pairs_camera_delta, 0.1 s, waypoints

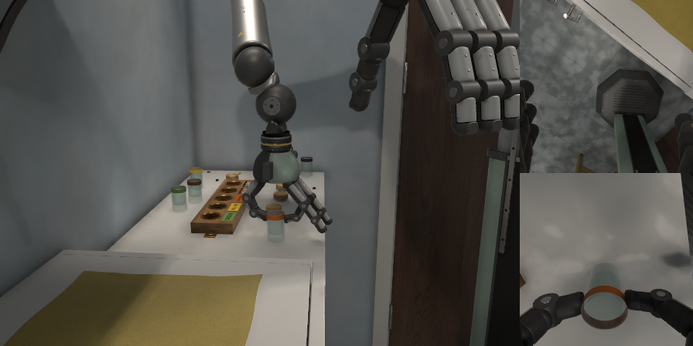R 34 97 920, 2 97 25, 93 7 -35, 30, tips 0 -26 128, 23 98 133, 0 21 129, -23 97 134. L 130 -60 387, 2 97 25, -41 -22 88, 126, tips 0 76 145, 23 -74 147, 0 -74 147, -23 -74 147. Base. Camera 360, -2 -97 -25

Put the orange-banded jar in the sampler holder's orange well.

R: position x=+0 y=-16 z=+1 grip=-15 thumb thumb_x=+0 thumb_y=+8 thumb_z=-3 index index_x=+0 index_y=-6 index_z=+5 middle middle_x=+0 middle_y=-11 middle_z=-4 ring ring_x=+0 ring_y=-6 ring_z=+5 | L: position x=+0 y=+0 z=-1 rotation rx=+0.0 ry=+0.0 rz=+0.1 | base forward=-1 left=+0 turn_left=+0.0
